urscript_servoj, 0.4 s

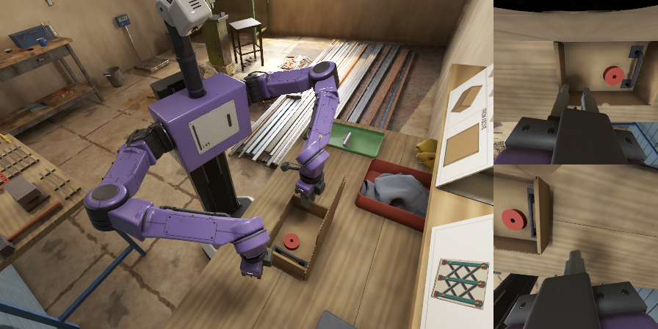R joints 105 39 69 86 -48 -95 36, 565 -200 137, 0 0 -100, 60 -80 0, 0. L joints 108 29 67 96 -49 -88 94, 507 88 128, 1 -1 -100, 11 -99 1, 27. Torso joints 709. Base. Camera 791 -317 815, -60 38 -71, 63 76 -13
servoj([1.8384, 0.6824, 1.2022, 1.5058, -0.8453, -1.6661, 0.6212]) # right
rq_move(255) # right
servoj([1.8925, 0.5055, 1.1626, 1.6796, -0.8631, -1.5389, 1.6465]) # left
rq_move(182) # left
set_torso([0.709])
set_base([0.000, 0.000, 0.0000])

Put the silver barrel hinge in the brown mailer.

rq_move(254) # right
servoj([1.9492, 0.9842, 1.1247, 2.0006, -0.9360, -1.6426, 1.3081]) # left
rq_move(141) # left
set_base([0.000, 0.000, -0.0001])
